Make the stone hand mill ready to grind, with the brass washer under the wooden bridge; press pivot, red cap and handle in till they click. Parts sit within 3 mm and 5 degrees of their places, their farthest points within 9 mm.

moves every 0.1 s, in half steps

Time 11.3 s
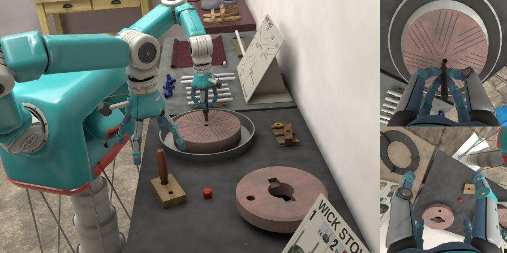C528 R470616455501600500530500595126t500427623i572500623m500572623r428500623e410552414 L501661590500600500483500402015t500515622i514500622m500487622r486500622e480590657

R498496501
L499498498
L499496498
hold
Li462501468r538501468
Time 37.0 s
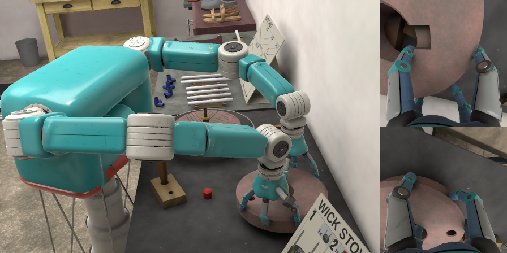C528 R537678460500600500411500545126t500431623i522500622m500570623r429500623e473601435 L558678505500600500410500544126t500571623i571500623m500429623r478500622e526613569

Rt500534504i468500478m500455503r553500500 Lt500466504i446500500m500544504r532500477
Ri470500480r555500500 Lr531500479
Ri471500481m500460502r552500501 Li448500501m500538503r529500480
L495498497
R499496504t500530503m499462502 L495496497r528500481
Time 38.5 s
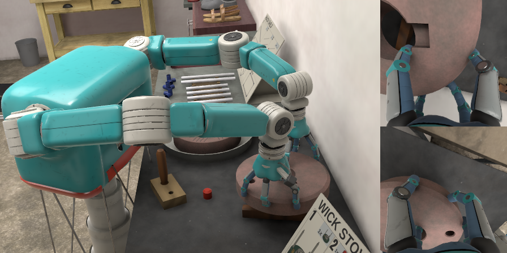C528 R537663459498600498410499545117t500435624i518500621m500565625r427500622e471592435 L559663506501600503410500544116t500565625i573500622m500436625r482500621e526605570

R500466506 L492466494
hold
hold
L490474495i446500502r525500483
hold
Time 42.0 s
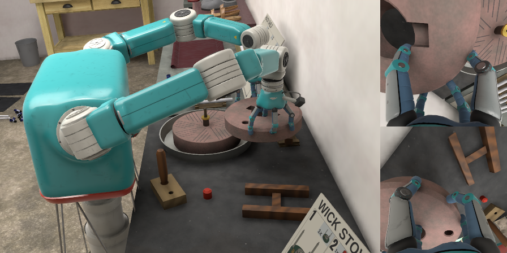C528 R547651528499600497400499491106t500438625i516500620m500558627r425500621e508584468 L541652580500600504400501491107t500562625i575500621m500441626r484500620e487598625

R428448575 L415448549491496499500
R430460568506496498500 L420456544492496501500
R431462565508496497500 L420460539
R425464567507496496500 L417460541491498499500
R425464567505498496500 L417462542491498499500
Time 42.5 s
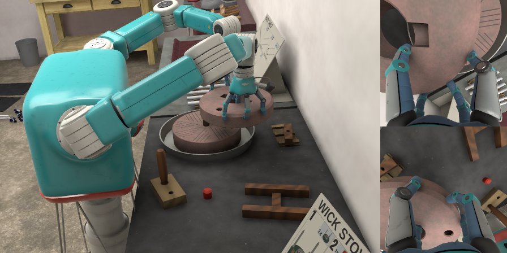C528 R529647544499600497401499486106t500438625i516500620m500558627r425500621e505579477 L520647596500600504401500485107t500562625i575500621m500441626r484500620e473593646

R427466566506498498500 L418464540491498499500
R429470564506498498500 L420466539491498499500
R427474565506498498500 L420472539e420486552
R429480564505498496500 L422478539491500499500e418488546
R439490556 L432488531491500499500e428494537
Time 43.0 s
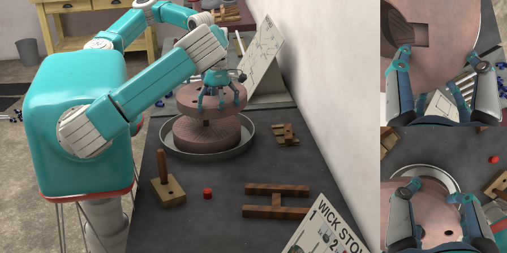C528 R511646559499600497402499481106t500438625i516500620m500558627r424500621e499577489 L500647610500600504402500481108t500562625i575500621m500441626r484500620e453591660

R453506543506500498500 L449504519491500499500e444502527
R475526527e506534517 L472524503e471508514
R490542514e513544508 L489540491e496514506
R497538509e509532508 L497538486e503518503
R497528509e503518508 L497526486e504516501
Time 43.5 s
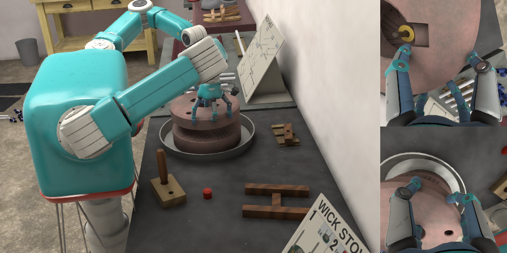C528 R507659562499600497402498480106t500438625i516500620m500558627r424500621e500585494 L496660614499600504402500480107t500562625i575500621m500441626r484500620e446595664

R494514508e500510506 L496512487e504510501
R496502508e499506504 L497502484e503506501
R499490509e499500503
R499484509e497496505 L499482485
Re497492503
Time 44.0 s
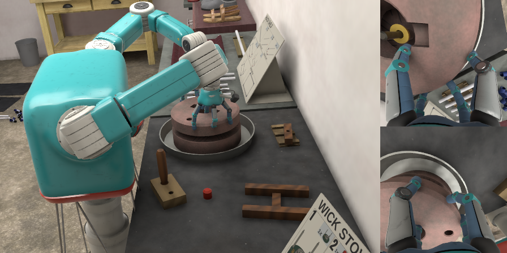C528 R506664562499600497402498480106t500438625i516500620m500558627r424500621e501588494 L496664614499600504402500480107t500562625i575500621m500441626r484500620e447597664

hold
hold
hold
hold
R498492513 L498492488
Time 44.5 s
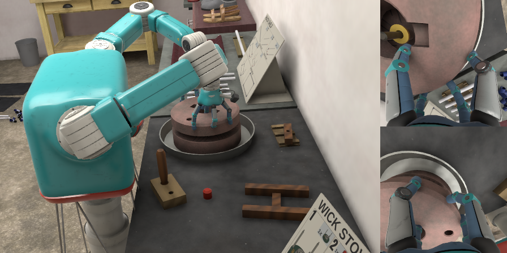C528 R506664562499600497402498480106t500438625i516500620m500558627r424500621e501588494 L496664614499600504402500480107t500562625i575500621m500441626r484500620e447597664

R501506515507502496500 L501504491
R501506515 L501504491493504498500
R499496511 L500494487
R496488508 L497488484
R494488508 L495488485
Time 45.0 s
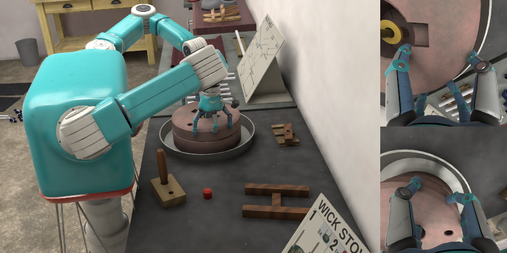C528 R507669563499600498402499480106t500438625i516500620m500558627r424500621e501591495 L496669614500600504402501480107t500562625i575500621m500441626r484500620e448599664

R497488509 L497490486
R499490509 L498490488e496494501
R499492504 L497492492e492492503
R500492500 L496492499
R499490498
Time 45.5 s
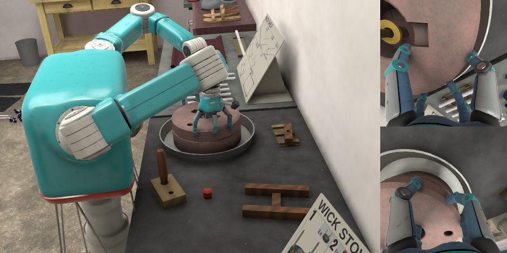C528 R507670563499600499402499480104t500439625i515500619m500556627r424500620e501591495 L496670614500600503402501480106t500562625i576500620m500442626r485500619e448599665

hold
hold
R500502500t500520502i483500489m500476500r542500506 L495504497t500480503i458500507m500524501r518500489
Rt500506501i494500497m500492501r514500505 L496504499t500493502i486500505m500508501r507500497
Rt500499500i501500500m500501500r499500500 Lt500501500i501500500m500499500r499500500
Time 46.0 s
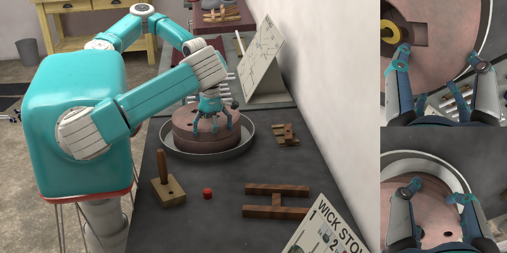C528 R507670562500600499402500480104t500439625i515500619m500556627r421500619e501591495 L496670614500600503402501480108t500563625i578500620m500442626r485500620e448599665

R500500500502502499500t500498500i502500501m500503501r499500500 Lt500502499i501500499m500498500r498500500
Rt500496500i504500501m500503501r499500499 Lt500503500i501500499m500497501r497500500
Rt500496499i504500500m500504500r498500498 Lt500504500i502500498m500496501r496500500
R498500501t500489497i523500502m500518493r488500491 Lt500510498i513500491m500483494r477500502
Rt500485495i540500504m500532483r476500482 Lt500514494i524500481m500472485r460500504
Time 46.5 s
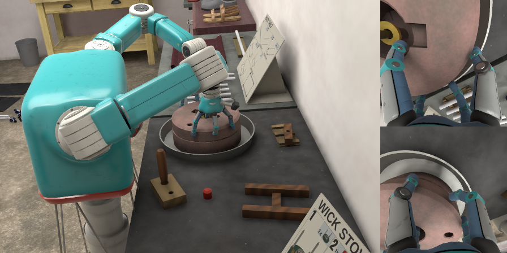C528 R507670562500600500402500481126t500429623i528500621m500569624r413500614e502591494 L496670614500600501402501481126t500572624i587500614m500430624r471500621e447599665

Ri546500503m500531481r483500487 Lt500513493i518500487m500470481r455500503
Rt500495497i542500498m500514491r493500495 Lt500506497i506500496m500486491r459500498
Rt500499499i527500495m500499500r498500498 Li502500497m500500499r473500495
Rm500493505r497500498 Lt500498501i503500497m500508506
Rm500492506 Li504500495m500509506
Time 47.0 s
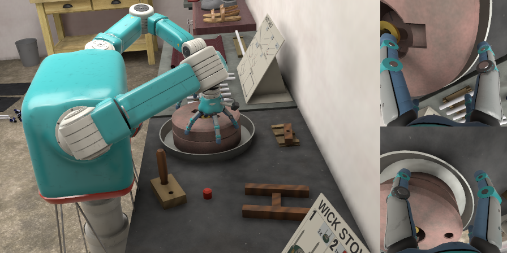C528 R507670562500600500402500481126t500421620i577500621m500585615r405500609e502591495 L496671614500600501402500482126t500580620i595500609m500414615r423500621e447599665

Rm500492505r497500497 Lm500508506
Rm500494504r496500496 Lm500506504
R498496501 L497494499i505500495
R498494501r496500496 Li505500496
R498492501r495500496 L498494501
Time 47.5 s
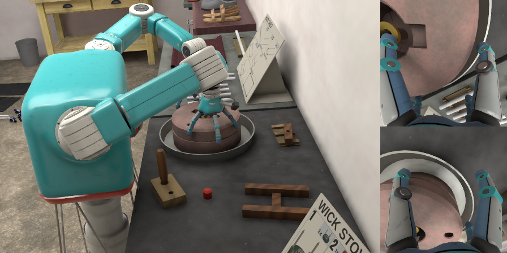C528 R507670562500600500402500481126t500421620i578500620m500579620r405500609e502591495 L495670614500600501402500482126t500579620i595500609m500421620r422500620e447599665

R498492501 L500492500i506500495
R498484501r495500495 L499480498
R498472501r494500494 L499464498i506500494
R498456501 L497444499
R498444501r493500493 L501430497i507500493
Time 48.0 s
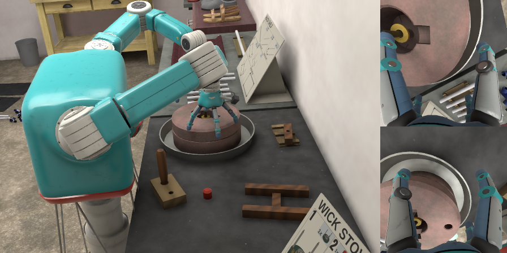C528 R507663563500600500402500481126t500421620i578500620m500579620r403500608e501588494 L496662614500600501402500482126t500579620i599500606m500421620r422500620e445596665

R498442501r494500493 L518438503i503500497
R499450498r502500501 L535456509i496500503
R499466498r507500505 L551478513i492500506
R499476498r508500506 L555492513i492500506
Rr507500504 L544496511i493500505
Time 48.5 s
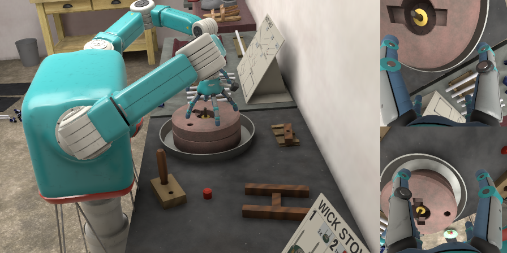C528 R507654562500600500402500481126t500421620i578500620m500579620r410500614e500583492 L507654617500600500402500482126t500579620i592500611m500421620r422500620e450595663

Rr505500502 L525496506i493500505
Rr505500502 L511498503i492500505
Rr504500501 Li492500505
Rr504500501 Li493500505
Rr503500500 Li494500504
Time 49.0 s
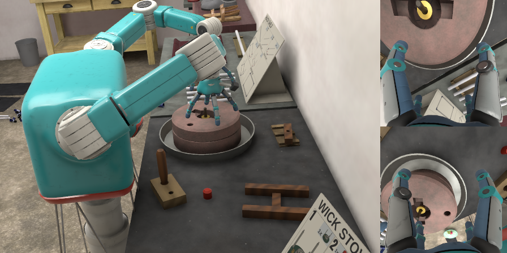C528 R507654562500600500402500481126t500421620i578500620m500579620r422500621e500583492 L510654617500600501402500482126t500579620i582500618m500421620r422500620e452596662

hold
hold
Re508514497
Re515528493
R500496500e516536492
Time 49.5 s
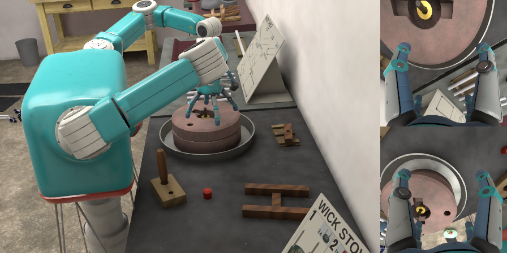C528 R507654562500600500402500481126t500421620i578500620m500579620r422500620e502586491 L510654617500600501402500482126t500579620i579500619m500421620r422500620e452595662

Re515536493
hold
hold
hold
B499500497
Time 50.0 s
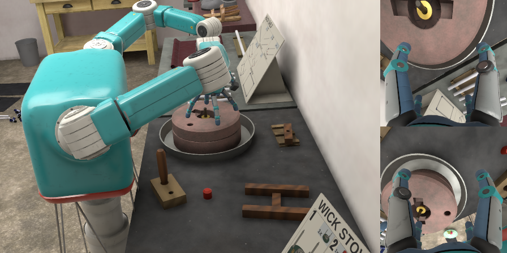C528 R507654562500600500402500481126t500421620i578500620m500579620r422500620e503590491 L510654617500600501402500482126t500579620i579500619m500421620r422500620e452595662

B498500486
B495500469
B492500453
R499498496 L499496498 B491498442
L501496497 B490496435
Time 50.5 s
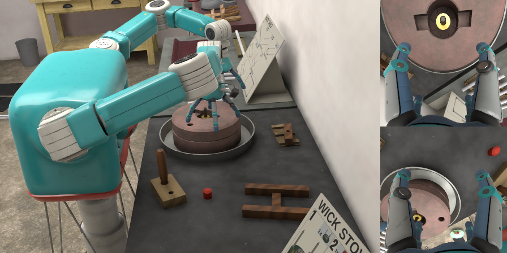C528 R508654550500600500400500495126t500421620i578500620m500579620r422500620e496590481 L518654604500600500400500496126t500579620i579500619m500421620r422500620e465595657

B490495430
B490493431
B492491438
B494489448
B496487465
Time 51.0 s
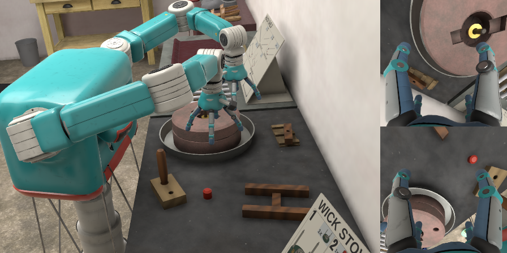C528 R507654533500600500401500514126t500421620i578500620m500579620r422500620e481590467 L528654585500600501401500515126t500579620i579500619m500421620r422500620e487595646

hold
hold
R495496504 L495496504
R497496503
hold
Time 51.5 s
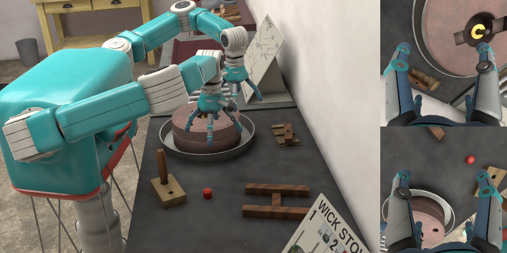C528 R507654533500600500401500516126t500421620i578500620m500579620r422500620e479590466 L528654583500600500401500516126t500579620i579500619m500421620r422500620e489595645

hold
hold
hold
hold
hold
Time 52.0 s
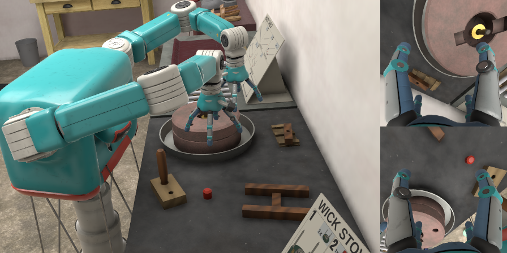C528 R507654532500600500401500516126t500421620i578500620m500579620r422500620e478590466 L528654583500600500401500517126t500579620i579500619m500421620r422500620e489595645

L510502499500490500500t500493503i494500503m500508503r506500503 B500500500
L524506496500478500500t500488503i488500503m500513503r512500503
L542514492500472500500i489500503
R499498503 L563522494500470500500i490500502m500511501r511500501
L579528490500470500500i486500500m500513500r513500500
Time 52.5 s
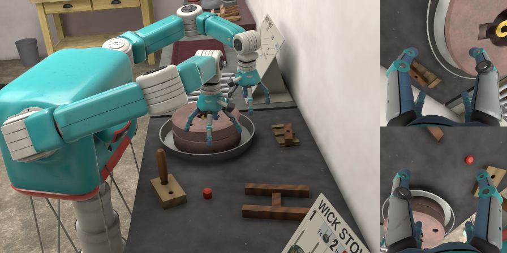C528 R506654532500600500401500517126t500421620i578500620m500579620r422500620e478590466 L540658581500600500400500495117t500567623i566500623m500436623r436500623e494598640

L585528489499468498500t500499500i487500500m500512500r512500500
L587530488499468498500t500494500i488500500m500512500r512500500
L589536487500466500500t500490500i488500500m500513500r512500500
L587542488500466500500t500489500i489500500m500506500r510500500
L577544489499468498500t500490500i495500500m500505500r505500500
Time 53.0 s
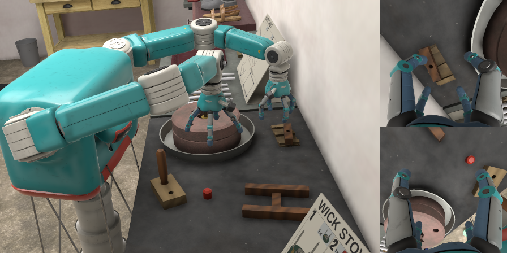C528 R507654533500600500401500516126t500421620i578500620m500579620r422500620e478590466 L564669578499600500407499464090t500556623i547500623m500453623r453500623e505607623

L556544492501470497500t500490500i496500500m500503500r503500500
L538542494501470497500t500490500r502500500
R499498498 L521532495499472498500t500499500i493500500m500506500r507500500
L508522499499476498500t500491500i480500497m500520497r520500497
L500508500499486498500t500499500i499500500m500501500r501500500
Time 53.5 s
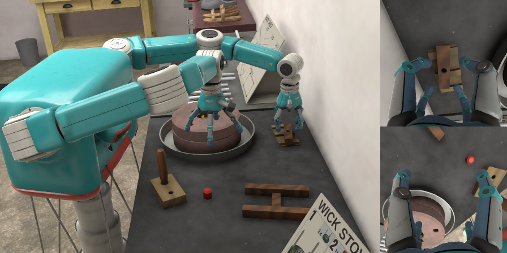C528 R507654532500600500401500516126t500421620i578500620m500579620r422500620e478590466 L571678577500600500418500442066t500544623i535500622m500465622r465500622e508614612

Lt500498500i506500501m500495501r494500501
L500496500500500500500t500501500i510500501m500490501r490500501
hold
hold
hold
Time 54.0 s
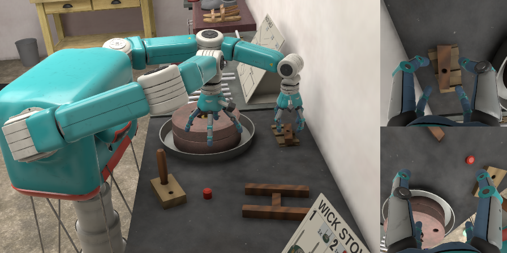C528 R507654532500600500401500516126t500421620i578500620m500579620r422500620e479590466 L572678577500600500419500442075t500545623i544500623m500456623r456500623e508614611

hold
L498504501t500495500i495500500m500505500r505500500
L498514501
L496520501t500495500i495500500m500505500r505500500
L498520501t500495500i495500500m500505500r505500500
